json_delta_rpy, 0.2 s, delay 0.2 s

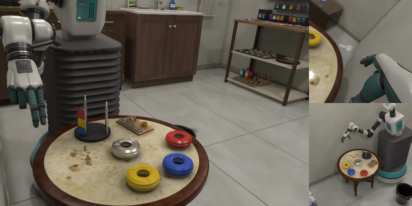R 597 -295 719, 0 0 -100, 100 0 0, 96, tips 15 -12 123, 24 105 124, 6 106 125, -10 40 67, -22 39 60. Base. Camera 1302 -370 1030, -78 49 -38, 51 86 6

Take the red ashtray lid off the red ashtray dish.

{"arm": {"position": {"x": 0.2, "y": -0.4, "z": -0.4}}, "base": {"forward": -3.1, "left": 6.8, "turn_left": 2.2}}
